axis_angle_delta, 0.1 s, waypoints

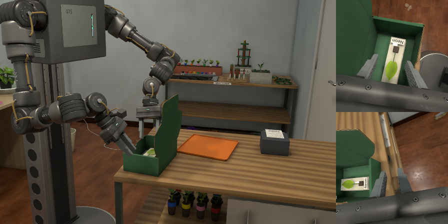R 512 -207 895, 54 27 -80, 23 -96 -16, 26. L 473 0 879, 21 -42 -88, -98 -13 -17, 62. Base. Camera 1110 -1116 1350, -43 86 -28, 89 45 2

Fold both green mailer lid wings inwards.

right position: 0.0 0.0 1.4; rotation: -0.94 0.09 0.32 0.3
left position: -0.1 0.0 1.3; rotation: 0.81 0.59 -0.01 0.5
base: 0.0 0.0 0.0
